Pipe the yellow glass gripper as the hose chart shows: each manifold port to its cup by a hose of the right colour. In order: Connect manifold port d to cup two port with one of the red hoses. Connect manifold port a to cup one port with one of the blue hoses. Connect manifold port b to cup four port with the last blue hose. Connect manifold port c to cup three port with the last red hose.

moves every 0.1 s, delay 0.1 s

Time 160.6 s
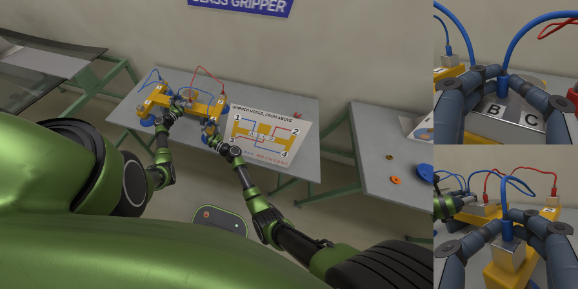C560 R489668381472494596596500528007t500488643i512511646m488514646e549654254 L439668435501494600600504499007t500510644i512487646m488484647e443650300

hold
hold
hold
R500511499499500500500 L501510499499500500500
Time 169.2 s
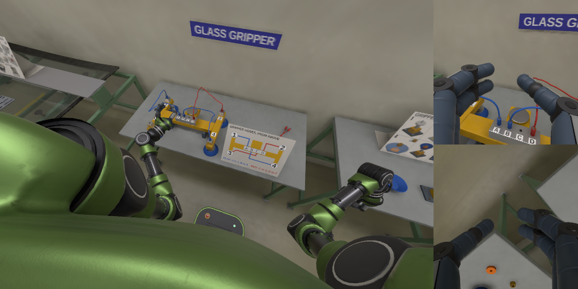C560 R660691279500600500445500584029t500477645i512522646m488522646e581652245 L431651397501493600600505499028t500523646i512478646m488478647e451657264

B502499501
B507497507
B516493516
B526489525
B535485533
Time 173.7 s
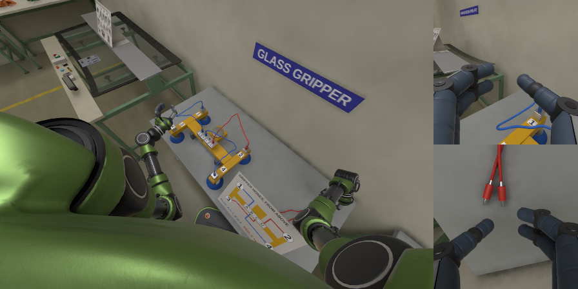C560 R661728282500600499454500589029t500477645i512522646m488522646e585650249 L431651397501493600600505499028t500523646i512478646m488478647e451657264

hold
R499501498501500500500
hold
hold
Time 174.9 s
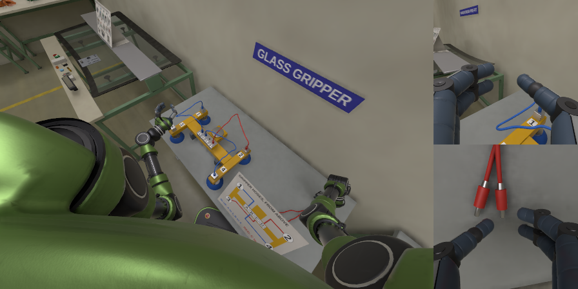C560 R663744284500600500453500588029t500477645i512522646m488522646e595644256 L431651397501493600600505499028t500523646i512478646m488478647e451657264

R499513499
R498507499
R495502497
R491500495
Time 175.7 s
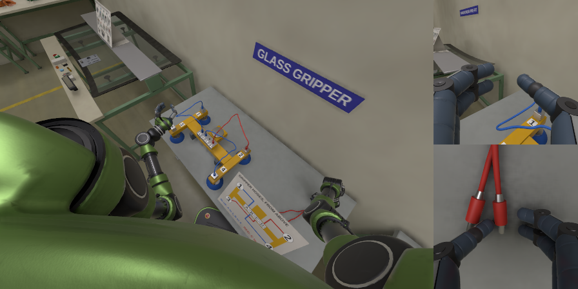C560 R660749283500600500453500588028t500477645i512522646m488522646e593646255 L431651397501493600600505499028t500523646i512478646m488478647e451657264

R488499493
R489500494
hold
R496501497
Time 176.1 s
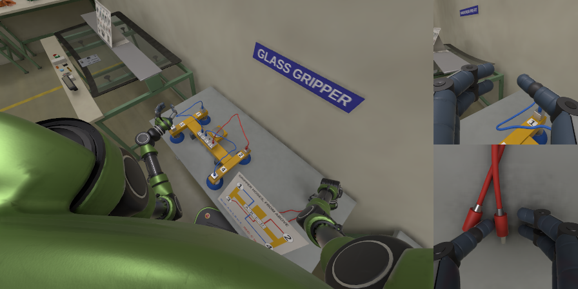C560 R656748281500600500453500588028t500477645i512522646m488522646e589648252 L431651397501493600600505499028t500523646i512478646m488478647e451657264

hold
hold
R499501499t500504500i500496500m500496500
hold
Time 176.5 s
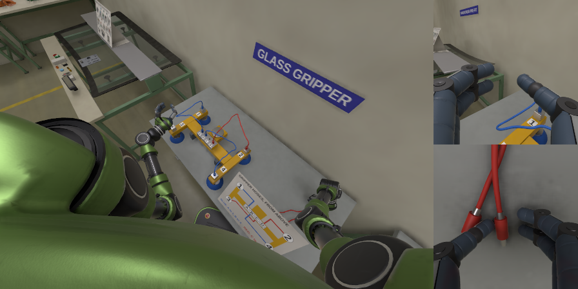C560 R656749281500600500453500588028t500477645i512522646m488522646e588648252 L431651397501493600600505499028t500523646i512478646m488478647e451657264

R499501499500500500500m500496500
Rt500504500i500496500m500496500
Rt500504500i500496500m500496500
Ri500496500m500496500
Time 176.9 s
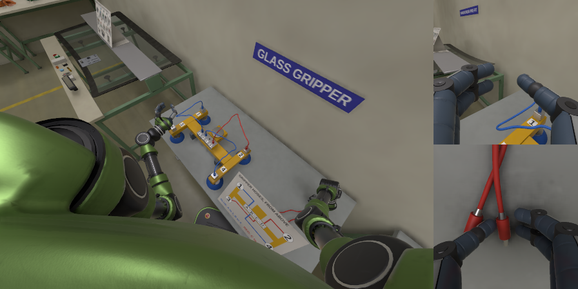C560 R656749281500600500453500588020t500481645i512518646m488518646e588648252 L431651397501493600600505499028t500523646i512478646m488478647e451657264

Rt500504500i500496500m500496500
Rt500504500i500496500m500496500
Ri500496500m500496500
Rt500499500i500496500m500501500
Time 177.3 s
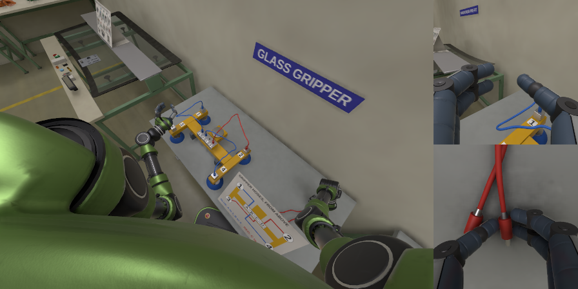C560 R656749281500600500453500588013t500484645i512514646m488515647e588648252 L431651397501493600600505499028t500523646i512478646m488478647e451657264

Rt500505498i500496499m500496499
Rt500517492i500488494m500487494
Rt500528485i500480490m500478490
Rt500529483i500478488m500476488
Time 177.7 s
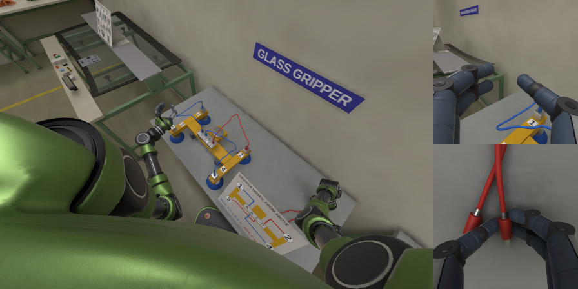C560 R656749281500600500453500588009t500486644i512511646m488513646e588648252 L431651397501493600600505499028t500523646i512478646m488478647e451657264

Rm500477489
Ri500478489
hold
hold
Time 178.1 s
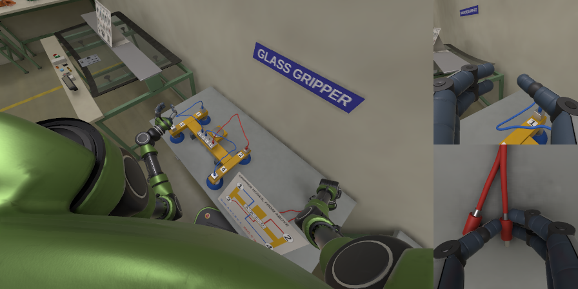C560 R656749281500600500453500588008t500487643i512511645m488513646e588648252 L431651397501493600600505499028t500523646i512478646m488478647e451657264

R502490499499502498500
R503479498498504495500
R506466499498507492500t500524486i500480490m500479490
R506456499499509489500t500519491i500484493m500483493
R507445500500512486500
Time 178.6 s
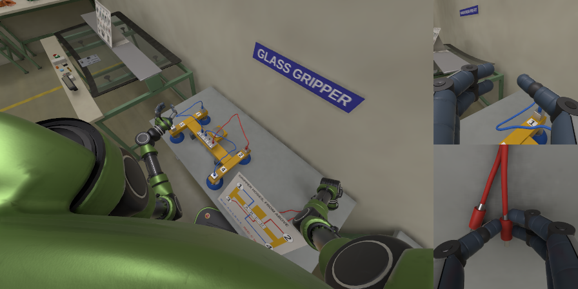C560 R657743280505600499457504590008t500487643i512511646m488513646e584650249 L431651397501493600600505499028t500523646i512478646m488478647e451657264

R506436500501514484500t500523488i500482491m500480491
R505427501503516481500t500526486i500479490m500478490
R504421501505517479500t500527485i500478489m500477489
R501417501508518476500
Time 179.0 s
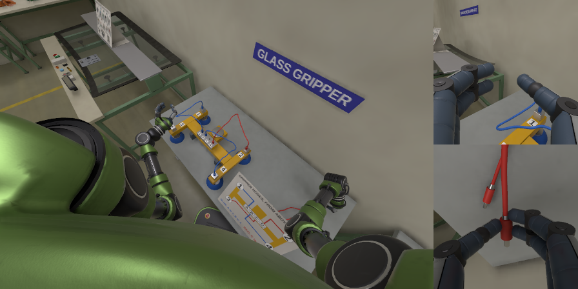C560 R660720281525597498474508596008t500488643i512511646m488513646e576654244 L431651397501493600600505499028t500523646i512478646m488478647e451657264

R499416500511518474500
R498416500514518472500
R498416500516517471500
R499416500519516470500
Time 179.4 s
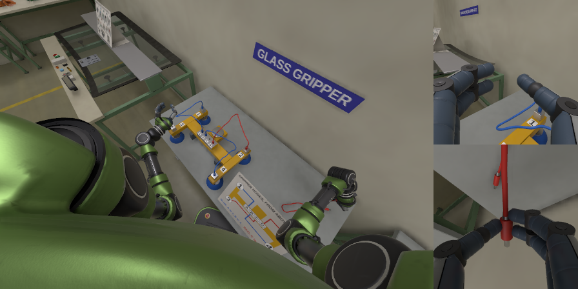C560 R661698281548588502492502600008t500488643i512511646m488513646e568656239 L431651397501493600600505499028t500523646i512478646m488478647e451657264

R500416501521515470500
R501416502523515470500
R501417503525514471500
R500417504527514471500
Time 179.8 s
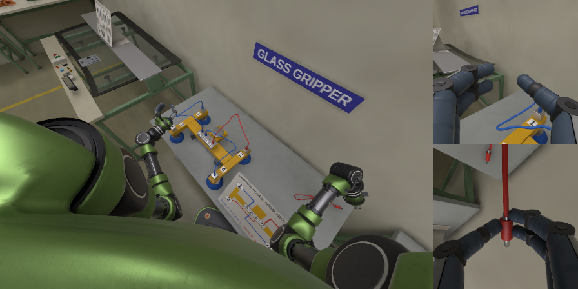C560 R661672283574567510505480598008t500488643i512511646m488513646e563656235 L431651397501493600600505499028t500523646i512478646m488478647e451657264

R500417505528513472500
R498417506530513473500
R498417508532512475500
R496418510534511476500t500522489i500482492m500481492
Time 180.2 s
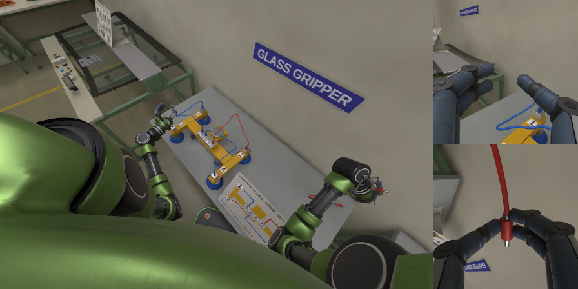C560 R662645285591539514508450586008t500488643i512511646m488513646e563656235 L431651397501493600600505499028t500523646i512478646m488478647e451657264

R495419512536510478500t500518491i500485493m500484493
R492420516538509479500
R490421520540507481500
R487424526541505484500
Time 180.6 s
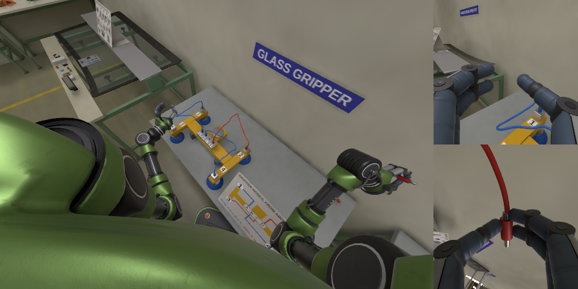C560 R660620289599511512501420560008t500487643i512512646m488513646e567655241 L431651397501493600600505499028t500523646i512478646m488478647e451657264

R484428530541503487500
R482436533539501490500
R480445534536499493500
R481454532531497495500
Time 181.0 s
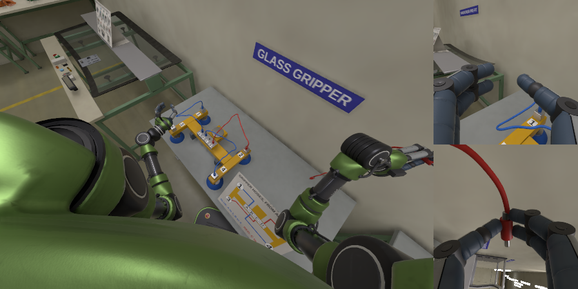C560 R656598299599492509491403522008t500487643i512512646m488513646e572652253 L431651397501493600600505499028t500523646i512478646m488478647e451657264

R482463529526496497500
R484471523520496498500
R487478518516497499500
R492486511
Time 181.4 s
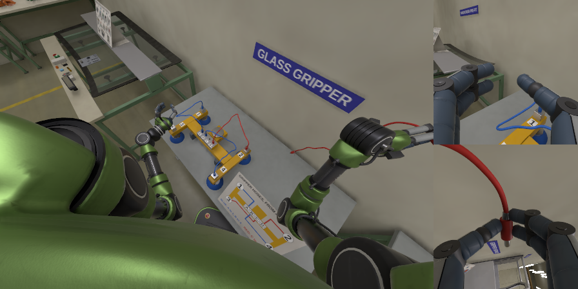C560 R650586308599486510487401493008t500487643i512512646m488513646e573649261 L431651397501493600600505499028t500523646i512478646m488478647e451657264

R496492505506498500500
hold
hold
Rt500520490i500484492m500482492
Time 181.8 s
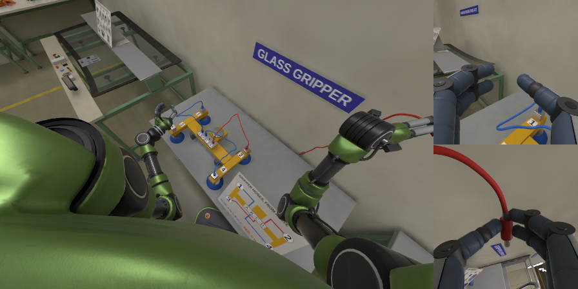C560 R649584310598486510487402487008t500487643i512512646m488513646e573649263 L431651397501493600600505499028t500523646i512478646m488478647e451657264

Rt500518491i500485493m500483493
hold
hold
hold
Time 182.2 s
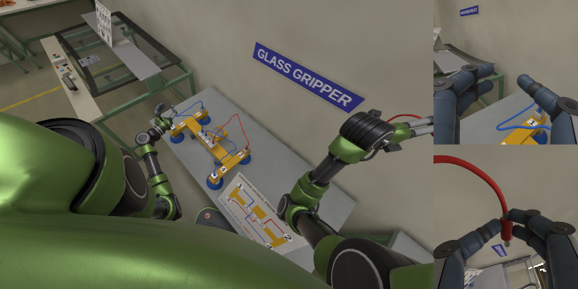C560 R649584310598486511487402487008t500487643i512511646m488513646e573649263 L431651397501493600600505499028t500523646i512478646m488478647e451657264

R499499499
R497496502502500500500
R493492505505499500500
R490487510509498500500
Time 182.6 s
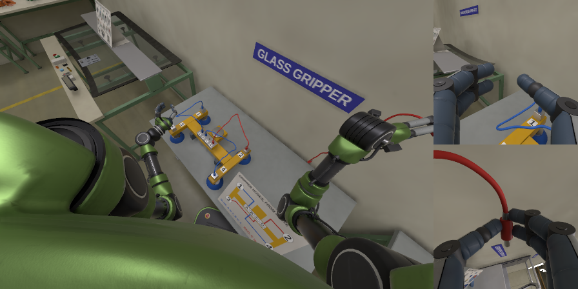C560 R648583310598486510487402487008t500487643i512511646m488513646e573648264 L431651397501493600600505499028t500523646i512478646m488478647e451657264

R486483514512496500500
R482478520515495501500
R478475524518493502500
R473472529520492503500
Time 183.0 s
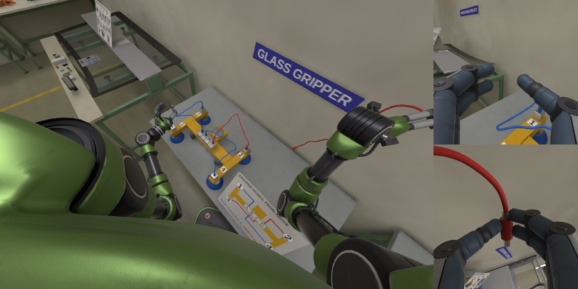C560 R644578315598485512489404474008t500487643i512511646m488513646e573646269 L431651397501493600600505499028t500523646i512478646m488478647e451657264

R468469532522490504500
R461466536523489505500
R455464538524487507500
R448463540524485508500
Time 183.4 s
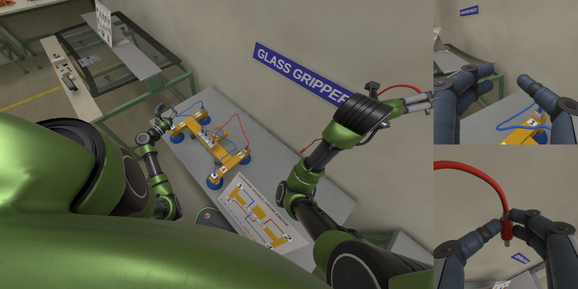C560 R634569326597486519496412452008t500487643i512511646m488513646e570641279 L431651397501493600600505499028t500523646i512478646m488478647e451657264

R443463540524482509500
R439464539523481509500t500520490i500484493m500482492
R437466538521480510500
R435469537519479510500t500519491m500483493
